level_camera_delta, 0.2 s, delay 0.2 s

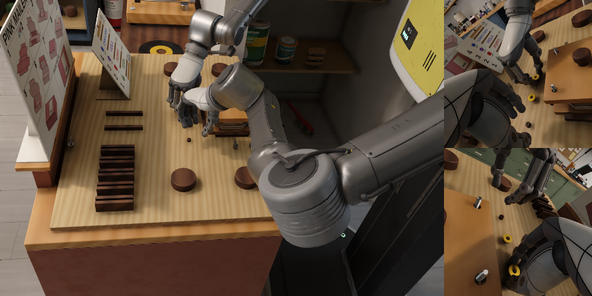R -25 704 890, -2 100 -3, -45 -4 -89, 14, tips 16 34 135, 25 65 135, 6 63 135, -11 59 131. L 16 655 759, -3 100 3, 68 4 -73, 31, tips 15 -27 134, 25 -74 135, 7 -74 135, -11 -75 131. Base. Camera 735, 8 69 72, 99 -11 0

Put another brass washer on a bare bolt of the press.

R500488500500500500487t501508498i499496499m500498500r500499500 L500500500t500500500i500501500m500501500r500501500 B500500500
